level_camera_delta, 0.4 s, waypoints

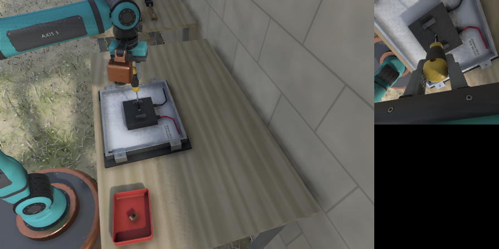R -174 524 683, 0 100 1, 100 0 -3, 31. Camera 734, 2 75 66, 100 -3 0

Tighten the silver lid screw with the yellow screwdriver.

R501492501500485501490
